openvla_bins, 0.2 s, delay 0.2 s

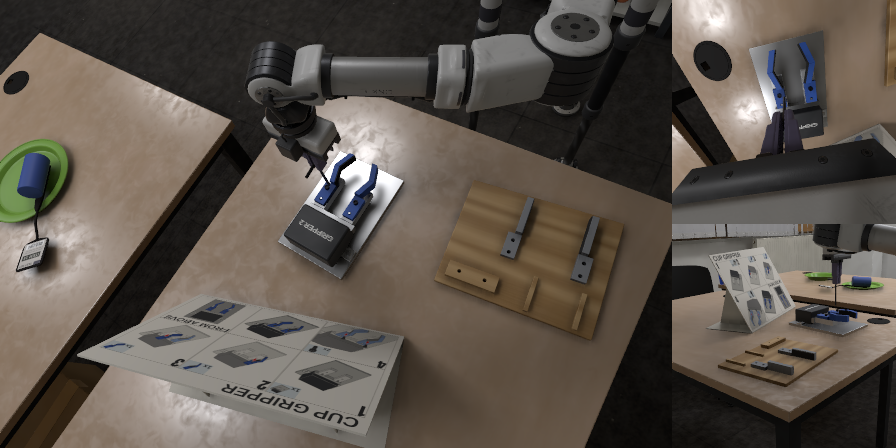R -33 -110 778, 22 38 90, 82 43 -38, 4. Camera 821, -21 -37 -90

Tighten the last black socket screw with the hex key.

126 127 130 128 128 127 0
